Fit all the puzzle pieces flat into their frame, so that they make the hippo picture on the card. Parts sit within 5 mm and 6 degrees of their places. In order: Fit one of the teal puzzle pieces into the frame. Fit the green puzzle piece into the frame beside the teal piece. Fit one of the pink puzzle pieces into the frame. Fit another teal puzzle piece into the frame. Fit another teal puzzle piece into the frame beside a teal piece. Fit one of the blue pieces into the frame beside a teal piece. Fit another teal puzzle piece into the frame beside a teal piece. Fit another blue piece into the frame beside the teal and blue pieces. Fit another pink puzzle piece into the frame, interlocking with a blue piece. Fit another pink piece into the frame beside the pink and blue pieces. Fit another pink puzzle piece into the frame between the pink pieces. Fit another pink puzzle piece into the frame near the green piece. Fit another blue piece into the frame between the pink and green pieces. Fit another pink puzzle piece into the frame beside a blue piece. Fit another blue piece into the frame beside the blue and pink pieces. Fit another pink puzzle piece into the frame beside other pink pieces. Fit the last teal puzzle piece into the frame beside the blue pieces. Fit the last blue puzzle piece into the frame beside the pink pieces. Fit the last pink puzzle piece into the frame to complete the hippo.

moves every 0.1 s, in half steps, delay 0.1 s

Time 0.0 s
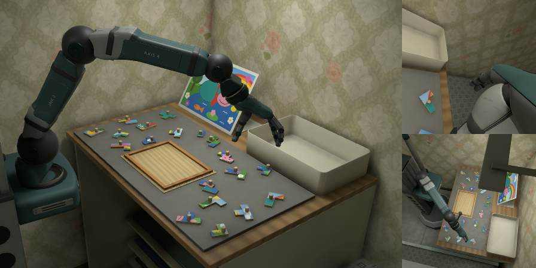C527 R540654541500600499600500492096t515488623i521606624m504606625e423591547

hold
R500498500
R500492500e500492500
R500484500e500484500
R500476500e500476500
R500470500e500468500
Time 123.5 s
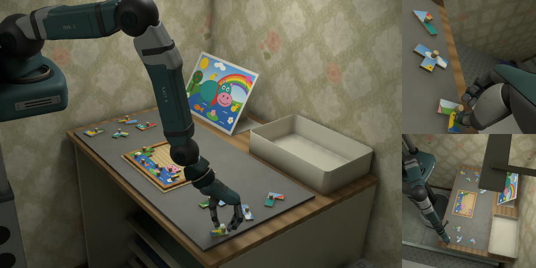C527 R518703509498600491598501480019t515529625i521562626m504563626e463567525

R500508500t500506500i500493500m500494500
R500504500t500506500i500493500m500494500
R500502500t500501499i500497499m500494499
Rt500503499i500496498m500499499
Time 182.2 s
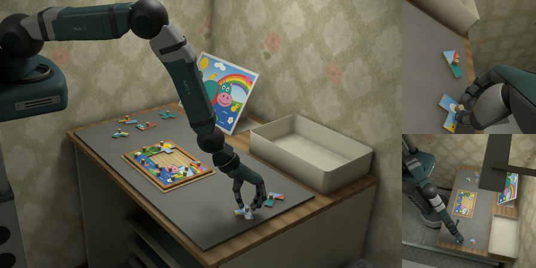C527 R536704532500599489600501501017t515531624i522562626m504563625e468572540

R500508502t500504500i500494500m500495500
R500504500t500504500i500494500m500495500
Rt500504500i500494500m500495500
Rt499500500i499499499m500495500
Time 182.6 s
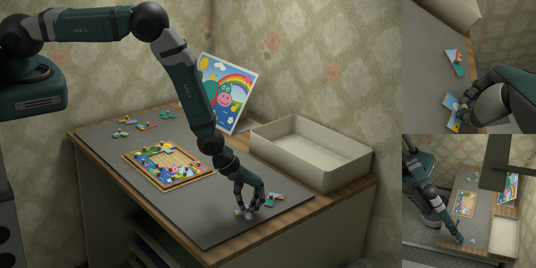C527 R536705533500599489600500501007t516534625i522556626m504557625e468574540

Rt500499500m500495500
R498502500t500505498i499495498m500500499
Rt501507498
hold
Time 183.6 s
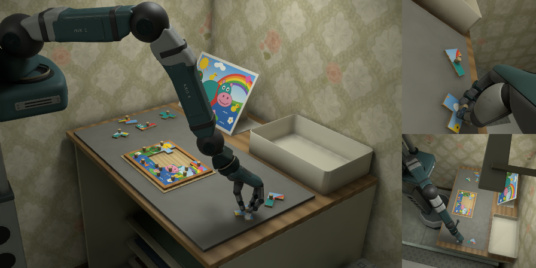C527 R536705532500599489600500501005t515535624i521554626m504554625e468574540

R497488487534548495500
R496494489530546492500
R499502496520528494500
R502510502
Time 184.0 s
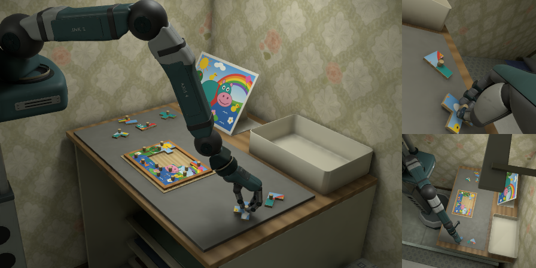C527 R536703531504599513594500466004t515535624i521554626m504554625e467572537

R503512505
R503510505
R501506504
R500502502498498500500
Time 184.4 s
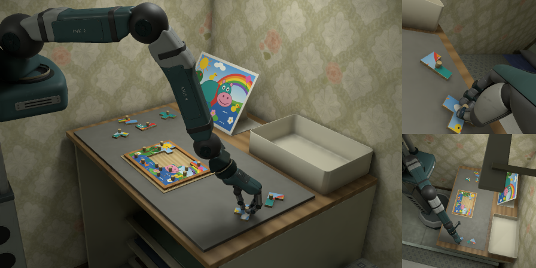C527 R536705532505599514594500465004t515535624i521554626m504554625e468574537

R500492502493492503500
R500482502489484504500
R502476502487482503500
R502476502487482503500
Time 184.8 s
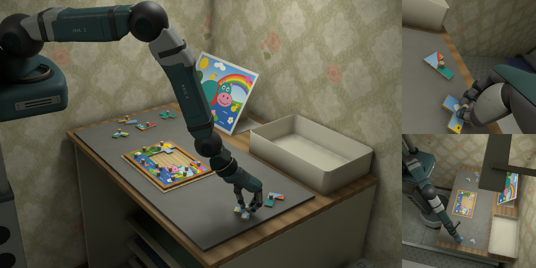C527 R536704532503599510596500471004t515535624i521554626m504554625e468572538

R500484502
hold
hold
hold
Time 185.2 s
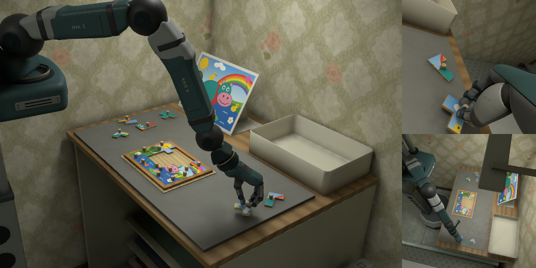C527 R536700532501600504598500479004t515535624i521554626m504554625e467569538

R493482515500496500500
R481466533500492500500
R463472560498488500500
R450486583498484500500
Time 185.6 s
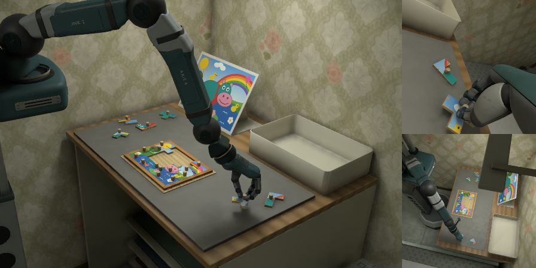C527 R533696537501600504599500483004t515535624i521554626m504554625e466565540

R443496594500480502500
R442498598500478502500
R440500600498478500500t500506498
R440500600500476500500
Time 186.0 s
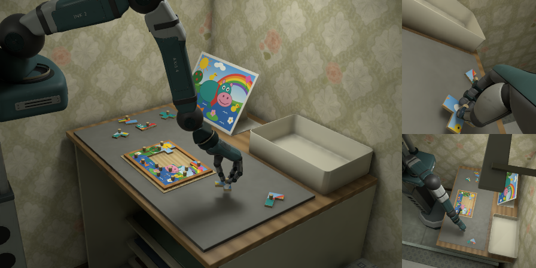C527 R521694557500600503600500498004t515535624i521554626m504554625e465559551

R440502600500476502500
R442500600500474500500t501505499
R442500602500474500500
R440500602500474500500
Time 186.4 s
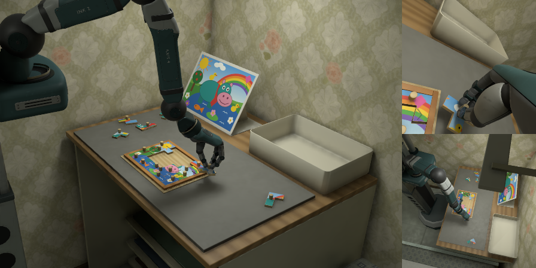C527 R508695578500600501599499517004t515535624i521554626m504555625e463556564

R440500602500472500500
R440502602500472500500
R440502602500472500500
R440502602498470500500
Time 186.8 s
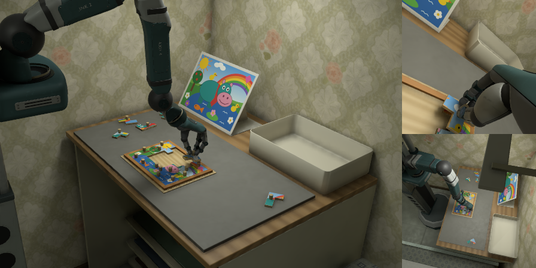C527 R495695599500600500593499537004t515535624i521554626m504555625e459555579

R442506598498472500500
R447512585500476500500
R466524552500486500500
R487532522
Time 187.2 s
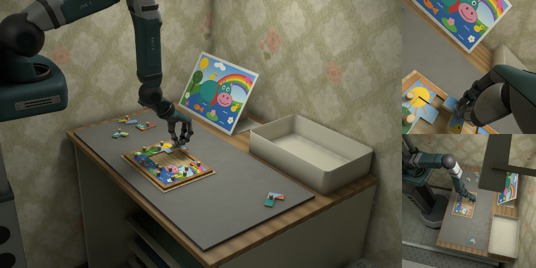C527 R483697618501600499584499555004t515535624i521554626m504555625e452556592

R497522505
hold
R500500502500500500500
R500500502
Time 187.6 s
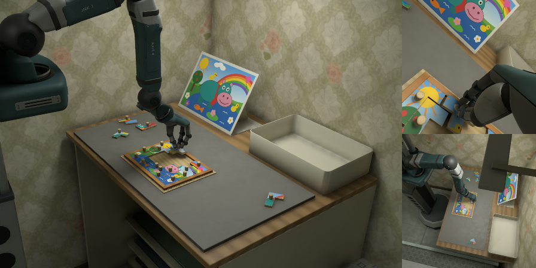C527 R483701619501600500583500555004t515535624i521554626m504555625e453560595

hold
hold
hold
R498500500502502498500
R498502500
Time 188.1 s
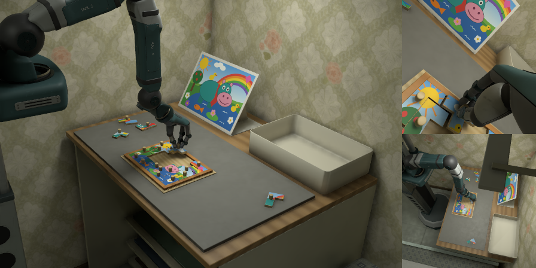C527 R482701619501600500584499555004t515535624i521554626m504555625e453561595

R500502500502502498500
R500504500
R500506498
R500506500
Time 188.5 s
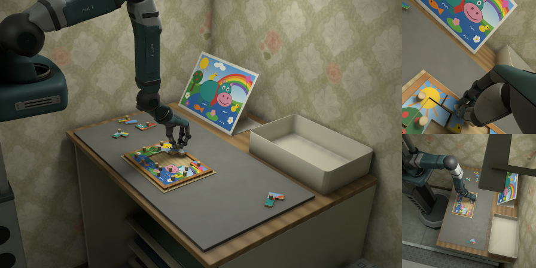C527 R482702619502600501584498554004t515535624i521554626m504555625e453561595

R500508500
R500510500
hold
hold
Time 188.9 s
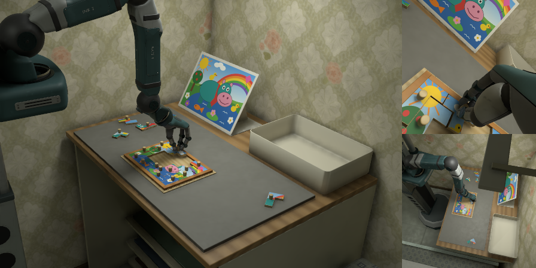C527 R482703619502600501584498554004t515535624i521554626m504555625e453563596

hold
R500502500
R502504502502502502500
R502504502
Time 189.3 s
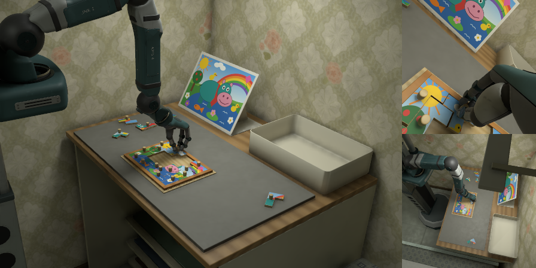C527 R482704619501600501584498554004t515535624i521554626m504555625e453564596

hold
hold
R500500500500500498500t500503499i500498499
R500500500503500497500t500501500i500499500m500499500
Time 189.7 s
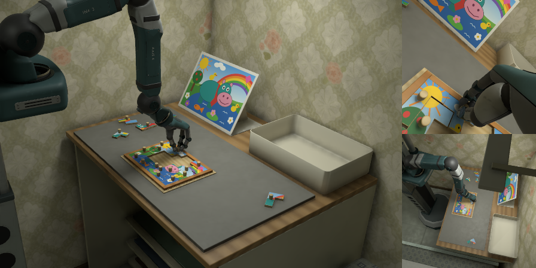C527 R483704619501600502585498553004t515535624i521554626m504555625e453564596

R500500500503500497500t500499500i500501500m500501500
Rt500497500i500503500m500503500
R500498500t500495500i500505500m500506500
R498492502t500488499i500515499m500511499
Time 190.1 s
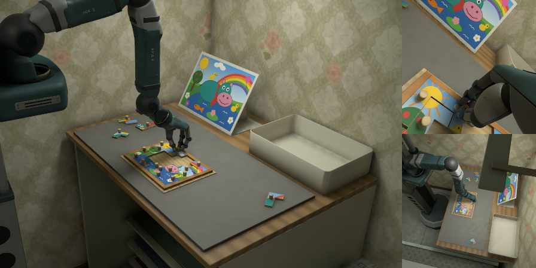C527 R483704620503600503585496553008t515533625i521555626m504556625e454565596

R489476506500498500500t500493500i500512500m500511500
R474466515500494500500m500507500
R448476534500486502500i500502500
R422490551498478502500t500501500
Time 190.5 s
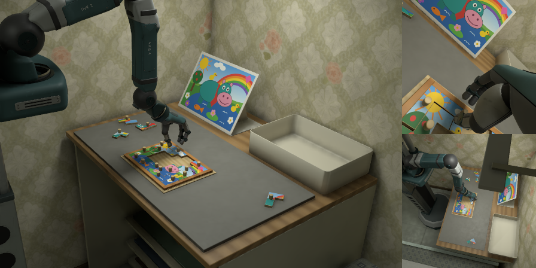C527 R476699623502600503581496558027t515525624i521568625m504567625e449559599

R408498558500474502500
R405500562500474502500
R403500563499474504500
R403500563499472504500
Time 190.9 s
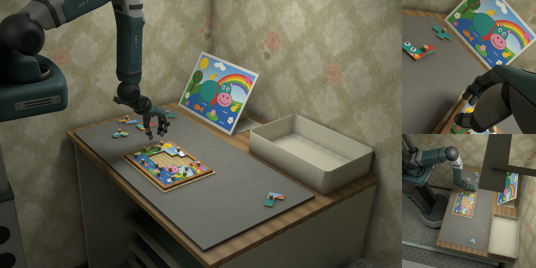C527 R459698634501600503570497571026t515526624i521567625m504567625e442558607

R403500563500472502500
R403500563500472502500
R403502561499472504500
R408504558500474502500
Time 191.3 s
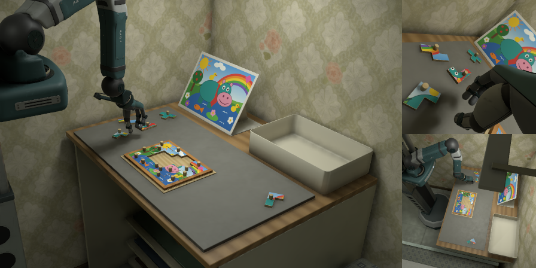C527 R438698647499600501554499584026t515526624i521567625m504567625e428558618

R429510546500480502500
R453516531500488502500
R474512515
hold
